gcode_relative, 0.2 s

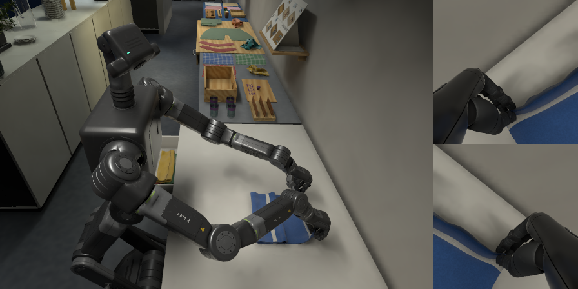R 656 -113 859, 10 -1 -100, 100 1 10, 0, tips 15 39 125, 22 52 126, 5 51 125, -13 47 122, -28 49 109. L 658 88 857, 9 1 -100, -100 -1 -9, 0, tips 15 -36 125, 22 -50 126, 5 -52 125, -13 -47 122, -28 -49 109. Base. Camera 233 -725 1731, 5 79 -61, 100 -3 4

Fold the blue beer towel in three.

T1 G91 G1 X-13.0 Y-0.1 Z14.1 A0.0 B-2.2 C0.0 S0.0
T2 G91 G1 X-12.9 Y0.1 Z14.1 A0.1 B-2.4 C0.0 S0.0
